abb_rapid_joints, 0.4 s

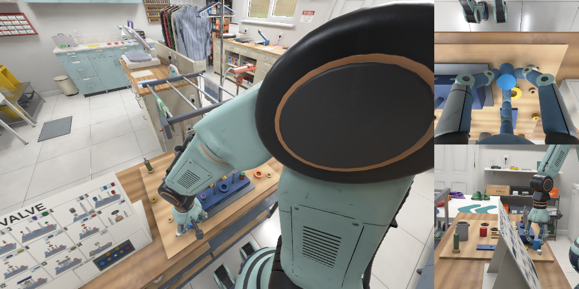R joints -28 4 137 -9 31 -25, 256 142 53, -1 0 -100, 50 86 -1, 29, tips 0 -23 146, 20 11 147, -19 11 146. Torso joints 243. Base. Camera 43 165 634, 60 -39 -69, -55 -84 0
MoveAbsJ [-27.6,4.0,137.4,-8.5,31.0,-25.2], vmax, fine, tool0;
g_MoveTo 29.3;
Set_thumb [0.0,-22.6,146.2];
Set_index [20.1,10.7,146.7];
Set_middle [-19.5,11.5,146.4];
Set_torso [242.7];
Set_base [0.0,0.0,0.0];

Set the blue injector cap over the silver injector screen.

MoveAbsJ [-25.9,-1.2,135.5,-6.8,37.9,-29.8], vmax, fine, tool0;
g_MoveTo 14.3;
Set_thumb [0.0,-8.1,139.6];
Set_index [0.1,0.1,136.0];
Set_middle [-0.8,0.4,135.8];
Set_base [-0.1,0.2,0.0];
